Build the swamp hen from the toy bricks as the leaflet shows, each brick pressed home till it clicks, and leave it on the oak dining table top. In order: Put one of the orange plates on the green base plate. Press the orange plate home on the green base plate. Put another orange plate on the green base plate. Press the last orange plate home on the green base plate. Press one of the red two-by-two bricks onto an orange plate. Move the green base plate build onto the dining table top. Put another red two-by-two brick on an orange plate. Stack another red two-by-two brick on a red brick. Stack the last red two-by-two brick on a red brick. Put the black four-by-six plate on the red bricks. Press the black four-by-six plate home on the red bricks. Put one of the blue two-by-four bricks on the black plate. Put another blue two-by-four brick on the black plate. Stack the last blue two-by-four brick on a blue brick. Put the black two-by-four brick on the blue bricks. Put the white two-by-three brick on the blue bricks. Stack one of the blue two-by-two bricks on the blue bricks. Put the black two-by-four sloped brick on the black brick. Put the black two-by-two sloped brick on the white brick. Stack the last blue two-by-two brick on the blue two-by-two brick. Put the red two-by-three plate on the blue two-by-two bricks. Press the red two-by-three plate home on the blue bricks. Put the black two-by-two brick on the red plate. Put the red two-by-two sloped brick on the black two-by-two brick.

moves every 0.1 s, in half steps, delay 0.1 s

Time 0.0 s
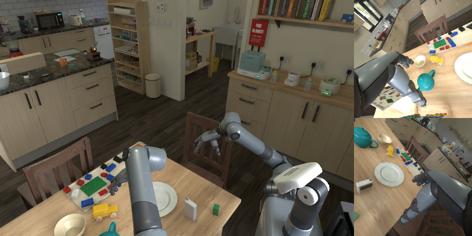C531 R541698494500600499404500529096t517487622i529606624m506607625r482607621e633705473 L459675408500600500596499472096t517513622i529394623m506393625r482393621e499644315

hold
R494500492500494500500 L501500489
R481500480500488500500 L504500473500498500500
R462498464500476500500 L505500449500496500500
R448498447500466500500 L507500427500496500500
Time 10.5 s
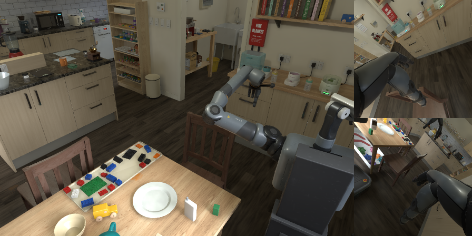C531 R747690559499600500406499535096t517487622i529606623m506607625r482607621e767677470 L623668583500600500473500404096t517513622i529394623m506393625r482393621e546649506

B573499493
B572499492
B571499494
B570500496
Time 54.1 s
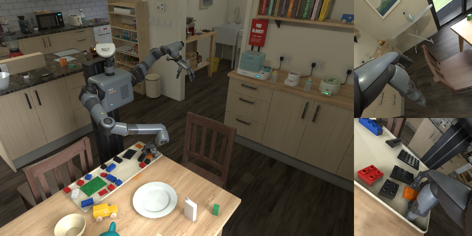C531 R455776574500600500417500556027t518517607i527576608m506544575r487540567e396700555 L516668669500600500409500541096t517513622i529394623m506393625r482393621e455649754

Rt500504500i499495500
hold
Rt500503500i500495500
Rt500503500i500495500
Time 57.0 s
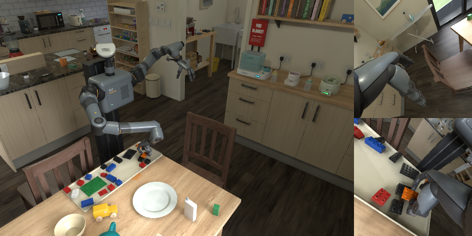C531 R445766565500600499420500559015t517524609i526565610m506545564r486542556e384693545 L516668669500600500409500541096t517513622i529394623m506393625r482393621e455649754

R418498430500510503500
R418498430498510504500e424478477
R417500431498508504500e428472482
R417500431500508503500
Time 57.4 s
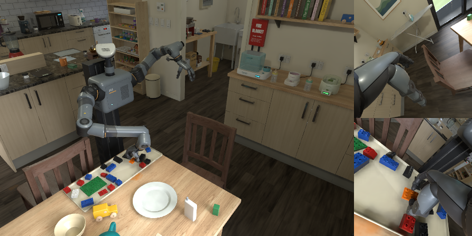C531 R427766550498600499424500565015t517524609i526565610m506545564r486542556e367690538 L516668669500600500409500541096t517513622i529394623m506393625r482393621e455649754

R418498430498510501500
R418498430497510503500
R418500430498508504500
R418500430500508503500
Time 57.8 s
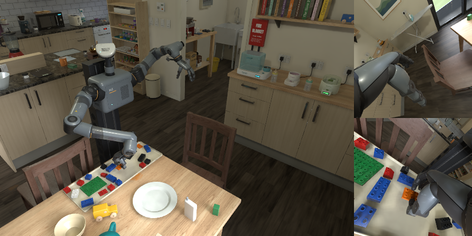C531 R409765535497600498429500570015t517524609i526565610m506545564r486542556e351685536 L516668669500600500409500541096t517513622i529394623m506393625r482393621e455649754

R418498430498510501500
R421500433497510503500e457478505
R432508442500508503500e474486503
R447516455500506503500e484494503
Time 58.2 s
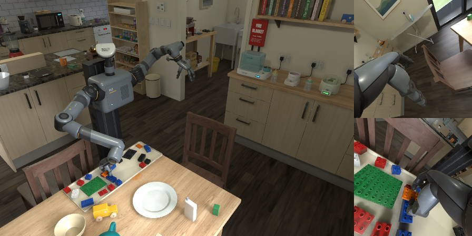C531 R391765520495600497434499575015t517524609i526565610m506545564r486542556e340680537 L516668669500600500409500541096t517513622i529394623m506393625r482393621e455649754

R471526475
R490530490
R499520498
hold
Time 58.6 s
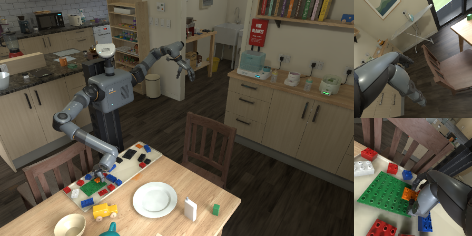C531 R383770514494600497436498577015t517524609i526565610m506545564r486542556e339681537 L516668669500600500409500541096t517513622i529394623m506393625r482393621e455649754

hold
hold
R500502500496500498500
R499506498495500497500
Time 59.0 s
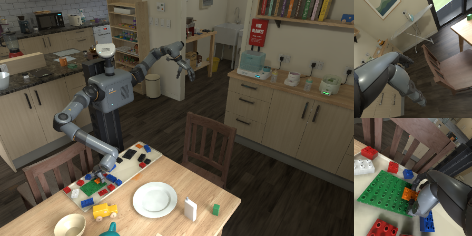C531 R383771514494600496436499577015t517524609i526565610m506545564r486542556e339682537 L516668669500600500409500541096t517513622i529394623m506393625r482393621e455649754

R497508500
R498508501
R500506500
hold
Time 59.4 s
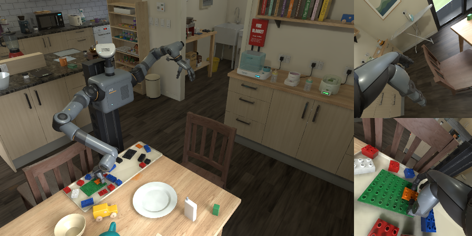C531 R383772513495600494436501577015t517524608i526565610m506545564r486542556e338682537 L516668669500600500409500541096t517513622i529394623m506393625r482393621e455649754

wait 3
R499502498
hold
R500502497t502506497m500500499r500501500
hold
R499502498
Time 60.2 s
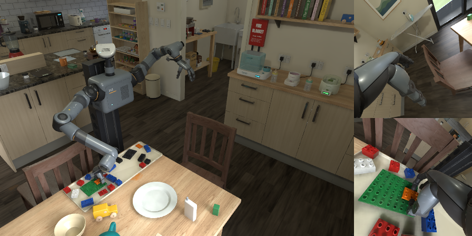C531 R383773513495600494436501577015t517524608i526565610m506545564r486542556e339682537 L516668669500600500409500541096t517513622i529394623m506393625r482393621e455649754

R499502498
R499504498
R500506500
R500508500
R500512500
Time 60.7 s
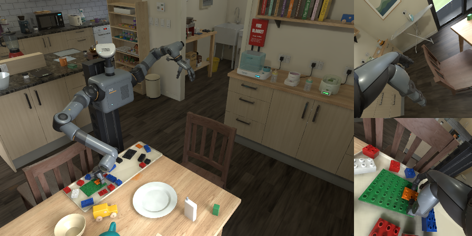C531 R383773513495600494436501577015t517524608i526566610m506545563r486543556e339682537 L516668669500600500409500541096t517513622i529394623m506393625r482393621e455649754

R500514500
R500516500
hold
R497514500
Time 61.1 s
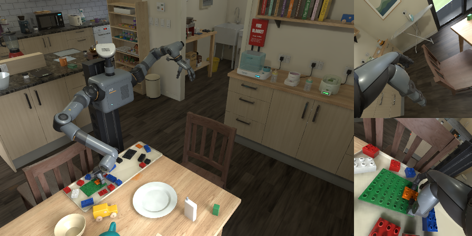C531 R383773513495600494436501576015t517525608i526566609m506545563r486543556e339683537 L516668670500600500409500541096t517513622i529394623m506393625r482393621e455649754

hold
hold
R497506500t501506498i499490496
R497500500t501505498i499492497
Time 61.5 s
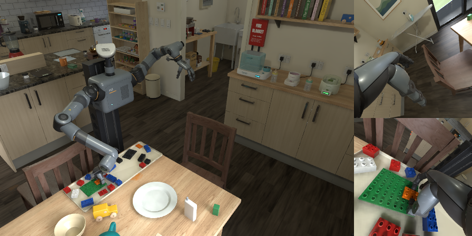C531 R383773513495600494436502576015t517525608i526566609m506545563r486543556e339683537 L516668670500600500409500541096t517513622i529394623m506393625r482393621e455649754

R497498500t500502499i500497499
Rt500499500i500501500
Rt500498500i500502500
R501500502t500497500i500503500
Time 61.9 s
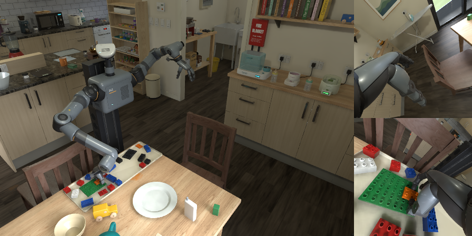C531 R383773513495600494436501577015t517525608i526566610m506545563r486543556e339682537 L516668669500600500409500541096t517513622i529394623m506393625r482393621e455649754

Rt500495500i500506500m500499503r500499502
Rt500497500m500500506r500499505
Rm500500506r500499505
R500496500m500500506r500499505
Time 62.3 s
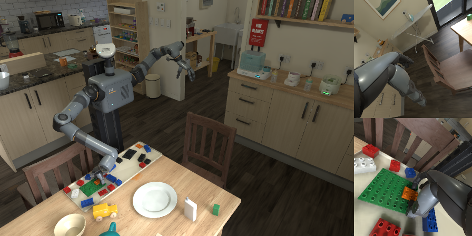C531 R383773513495600494436501577022t517520608i526571609m506544566r487542558e339682537 L516668669500600500409500541096t517513622i529394623m506393625r482393621e455649754

R500486500m500500505r500499505
R500476500t500503500i500497500m500499505r500498505
R500482500500504500500t500505500i499494500
R502492499502506499500
